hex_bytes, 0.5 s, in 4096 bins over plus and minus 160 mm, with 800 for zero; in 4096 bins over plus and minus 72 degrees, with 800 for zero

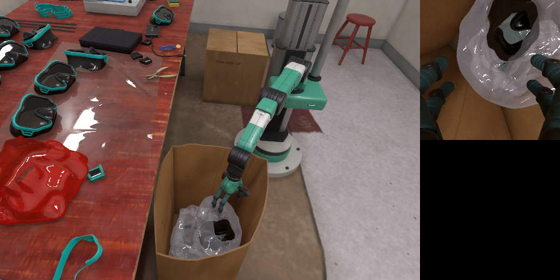R 149 997 646, -9 99 -14, -71 -16 -68, 99, tips 18 -58 147, 18 58 146, -18 58 147, -18 -58 146. Camera 1373, 5 70 71, 100 -8 0

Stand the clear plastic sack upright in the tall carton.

79B7BC84B8007C86B735F800800800800800800800800800800800800
